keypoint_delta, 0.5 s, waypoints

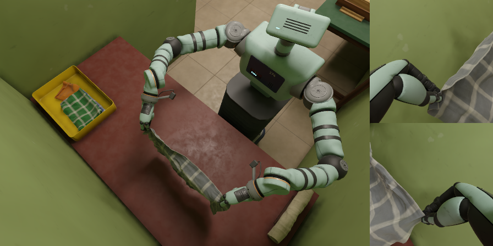R -140 803 327, -10 95 -29, -31 -31 -90, 0, tips 11 35 105, 18 40 105, 5 36 104. L 144 803 59, -29 95 -11, 88 31 37, 0, tips 12 -31 106, 15 -43 105, 3 -41 105. Base. Camera 1178, 1 91 40, 100 -1 0

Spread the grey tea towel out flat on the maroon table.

R475513488495497490496495490t503520492i498488495m500496498 L483513482488497493489495494t503478491i502514494m501507497 B500500500
